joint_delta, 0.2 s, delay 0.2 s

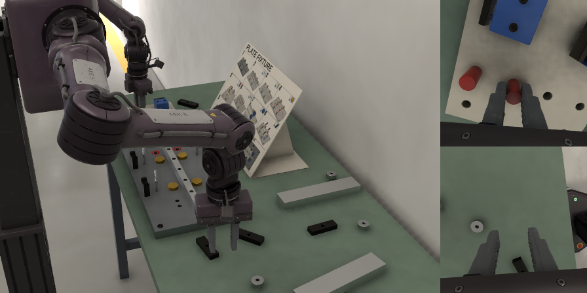R joints 96 97 -118 121 -71 -12 -149, 297 -411 167, 0 0 -100, -99 17 0, 34. L joints 74 86 -118 97 -46 -6 -66, 311 482 56, 0 0 -100, 26 -96 0, 17. Torso joints 917. Base. Camera -20 -1312 963, 28 82 -50, 95 -33 0

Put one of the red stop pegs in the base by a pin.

R500501500500500500499500 L542564557582397480514484 B500500500
